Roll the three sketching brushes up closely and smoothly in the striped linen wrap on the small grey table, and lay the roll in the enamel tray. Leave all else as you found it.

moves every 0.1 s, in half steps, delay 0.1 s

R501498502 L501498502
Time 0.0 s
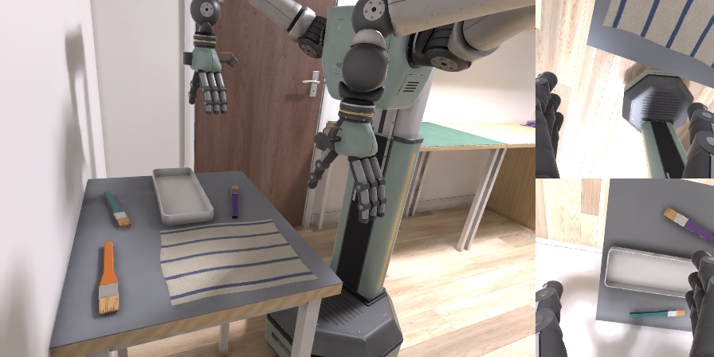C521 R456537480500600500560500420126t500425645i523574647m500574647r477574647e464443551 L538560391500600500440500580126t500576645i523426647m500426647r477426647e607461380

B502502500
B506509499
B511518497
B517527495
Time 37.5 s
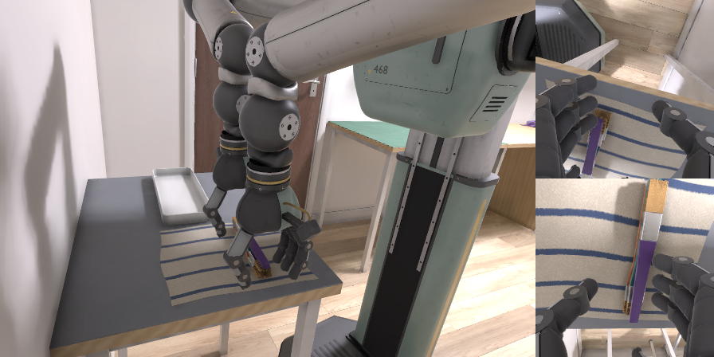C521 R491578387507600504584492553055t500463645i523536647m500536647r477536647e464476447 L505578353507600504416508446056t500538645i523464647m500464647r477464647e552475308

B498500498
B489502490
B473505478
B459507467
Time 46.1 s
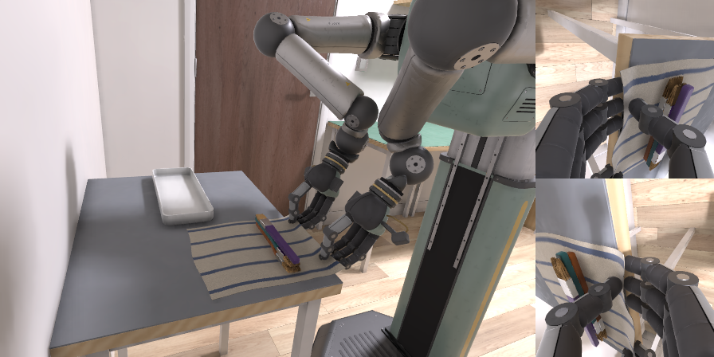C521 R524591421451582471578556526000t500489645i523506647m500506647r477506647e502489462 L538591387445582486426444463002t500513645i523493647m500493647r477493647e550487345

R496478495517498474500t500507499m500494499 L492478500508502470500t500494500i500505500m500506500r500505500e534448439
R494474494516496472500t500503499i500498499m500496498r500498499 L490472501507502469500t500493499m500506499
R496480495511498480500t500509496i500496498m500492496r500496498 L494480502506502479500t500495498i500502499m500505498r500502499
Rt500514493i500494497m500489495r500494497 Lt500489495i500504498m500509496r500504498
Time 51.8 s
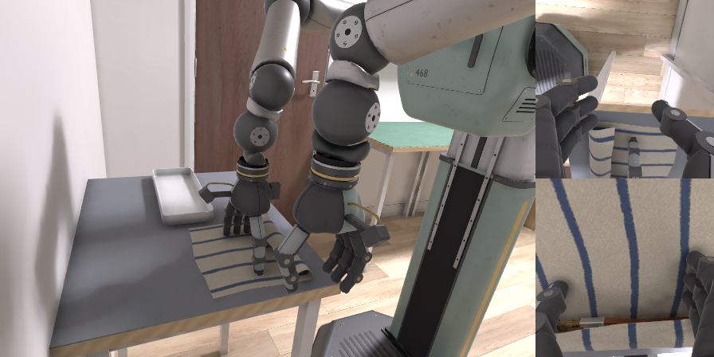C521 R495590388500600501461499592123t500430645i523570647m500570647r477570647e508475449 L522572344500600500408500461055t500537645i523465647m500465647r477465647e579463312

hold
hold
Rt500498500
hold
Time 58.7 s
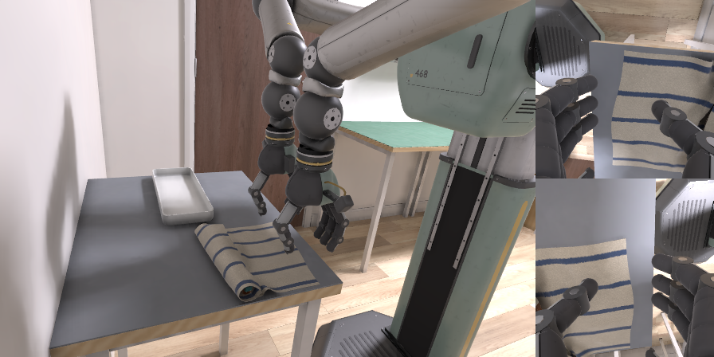C521 R510579412507600503592492538055t500463645i523535647m500536647r477536646e500471474 L524578378507600503408508461055t500537645i523465647m500465647r477465647e562470327

R498544486 L497544484
R499542490 L499542490
R501532496 L501534497e492518507
R503520501 L502520499
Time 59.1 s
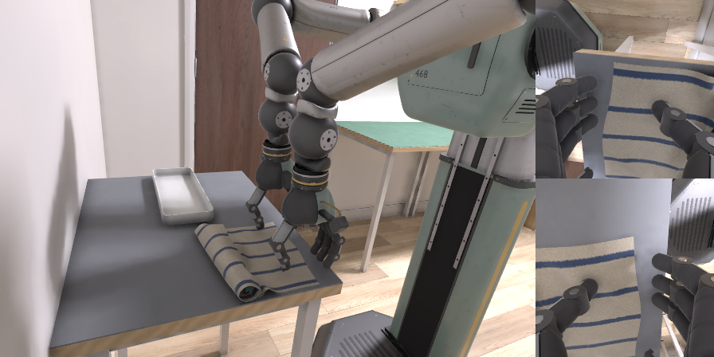C521 R510587409508600503592492538055t500463645i523535647m500536647r477536646e500477470 L523587375507600503408508462055t500537645i523465647m500465647r477465647e561475327

R503508503 L503508503
R506506505 L508502504
R511504507t500499500 L513502507
R519504509 L519502509
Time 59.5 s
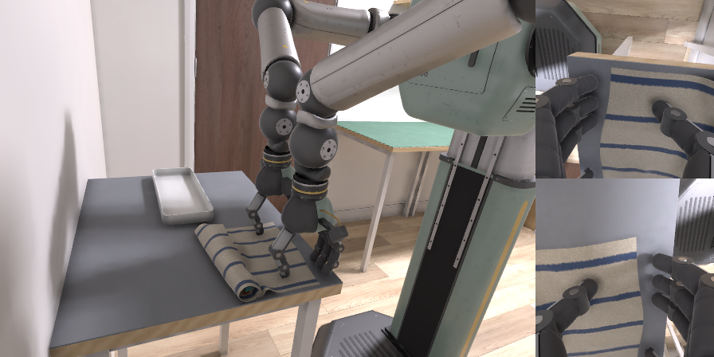C521 R510590409507600503592493538055t500463645i523535647m500536647r477536646e500478469 L523589375507600503408507461056t500538645i523465647m500465647r477465647e561476327

R529504514 L531502511
R534504517t500501501 L538502515
R533504517 L536502514
R530504516500500500500 L531502511500500500500
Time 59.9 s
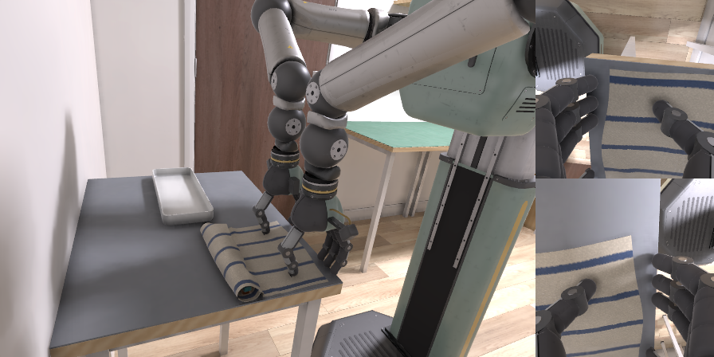C521 R514590411506600502592493538057t500461645i523535647m500536647r477536646e499478471 L528589377506600503408507461056t500538645i523465647m500465647r477465647e562476326

R528510515495500512500 L528506510495500512500
R527514513488500523500t500503500 L527512513491500524500t500499501
R527516513484500528500e500506500 L527514513491500532500
R523518512482502529500 L526514511492500534500e498512501
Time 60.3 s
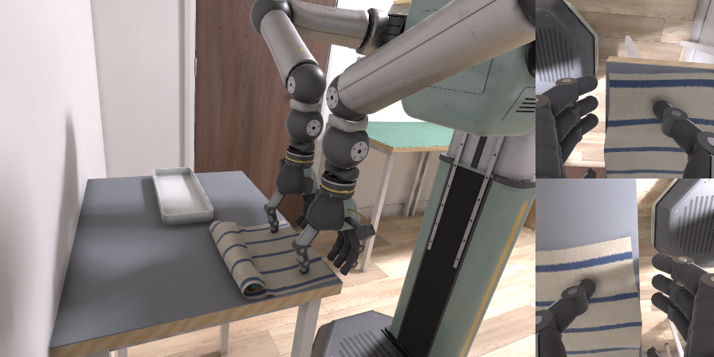C521 R519591413496600497592505538058t500460645i523535647m500536647r477536646e499479472 L533590379496600499408496461057t500539645i523465647m500465647r477465647e563477324

R520516511482502529500t500504500 L521514508492500534500t500497500e492514507
R519516509482502529500 L517514507492498534500e491524511
R517516507482502529500t500504500 L517514507492498534500t500497500e488536516
R515516508482502529500t500505500 L515514508492498536500e490554516
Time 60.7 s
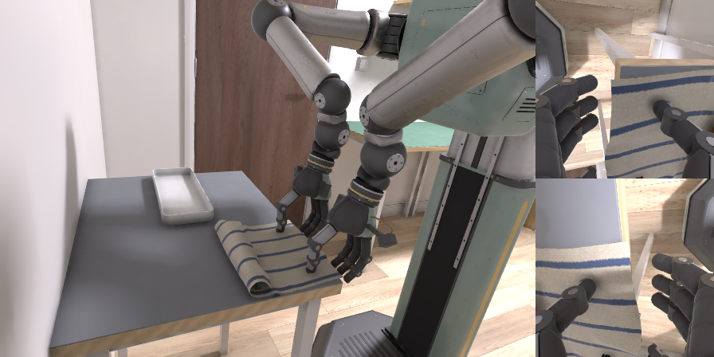C521 R523594414473595484588531535057t500461645i523536647m500536647r477536646e500482469 L537593380471595493412470462057t500539645i523465647m500464647r477464647e562480325

R513516507480504529500 L512516505490498536500t500496499e489572518
R509516503481504527500 L510514505491496532500e484574528
R509510501488502516500t500506500 L506508505496498520500e490544522
hold
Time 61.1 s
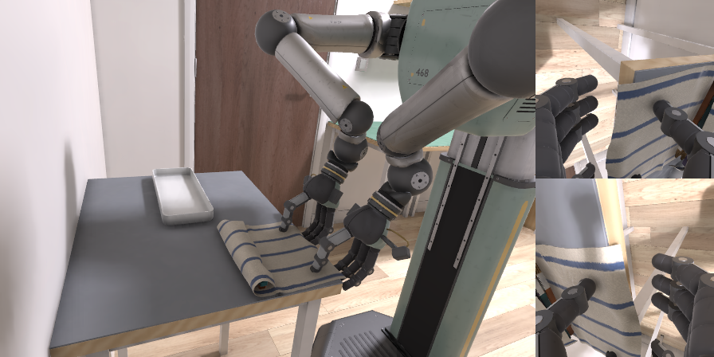C521 R524596415453584472580554527058t500460645i523536647m500536647r477536646e504490458 L538596381447584486424446463057t500539645i523465647m500464647r477464647e559493330

Rt500507499 Lt500496500
L503500503
Rt500507499
Rt500507499
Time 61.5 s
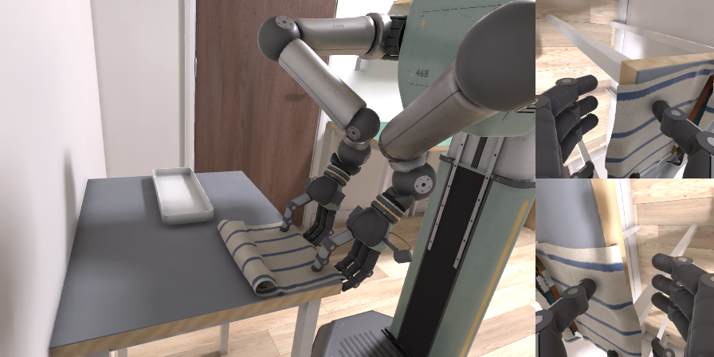C521 R524596415450582470578557526057t500461645i523536647m500536647r477536646e505492455 L538596381444582486426443463056t500538645i523465647m500464647r477464647e558495331

hold
R506502505t500507499
R508502504 Lt500496500
R509504503
R508502504t500504500i500498500m500498500r500499500 Lt500498500i500502500m500502500r500502500
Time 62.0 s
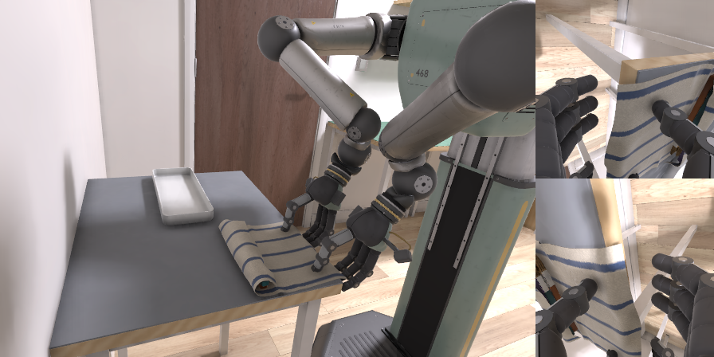C521 R525596415450582470578557526056t500462645i523536647m500536647r477536646e505492455 L538596381444582486426443463056t500538645i523465647m500464647r477464647e558495331

R503496503t500504500i500499500m500499500 L501496502t500497500
R499490503t500507500i500497500m500497500r500497500 L498490501t500493499i500503499m500503499r500504499
R493490498r500497500 L496490499t500501500i500503500m500503500r500503500
R490492495t500507499i500496499m500496499r500496499 L493492498t500498500i500501500m500501500
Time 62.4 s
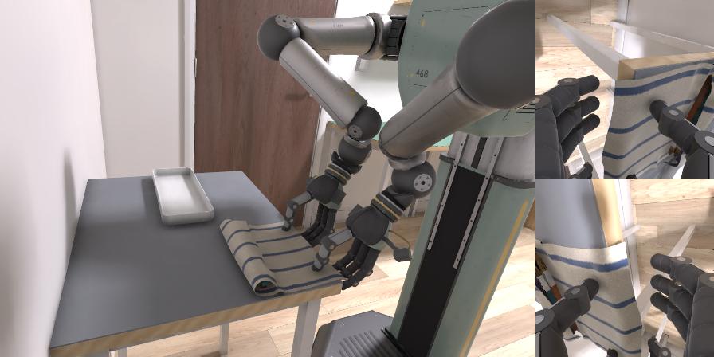C521 R524596415451582471578556526051t500465645i523534647m500534647r477534646e505491455 L538595381445582486426444463050t500534645i523467646m500467646r477467646e558495331

R491496497t500501500i500499500m500499500r500499500 L493494498t500494499i500503500m500503500r500503500
R493496498t500503500i500496500m500496500r500497500 L496494499t500497500i500502500
R498496501t500504500i500495500m500496500r500496500 L500494500t500495500i500505500m500505500r500505500
R503494503m500495500r500496500 L505494503t500496500m500505500r500505500
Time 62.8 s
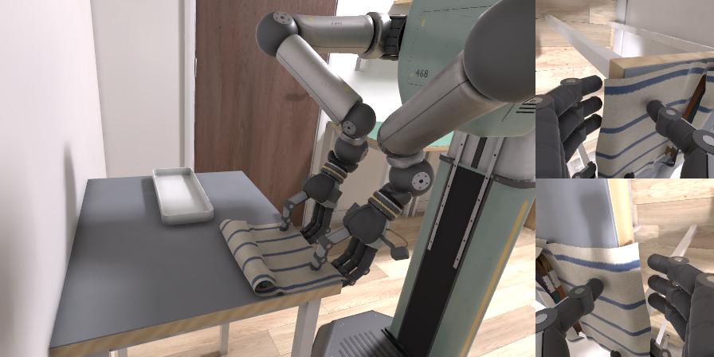C521 R522595414451582471579556526044t500469644i523530647m500531646r477531646e504490458 L536594380445582486426444463044t500532644i523469646m500469646r477470646e559493330

R506494505t500504500i500495500m500495500r500496500 L508494504t500496500i500504500m500505500r500505500
R507494502t500504500i500495500m500496500r500496500 L508494504t500496500i500504500m500505500r500505500
R507494502t500504500i500495500m500496500r500496500 L506494505t500496500i500504500m500504500r500505500
R508494504t500504500i500495500m500496500r500496500 L506494505t500496500i500504500m500504500r500505500
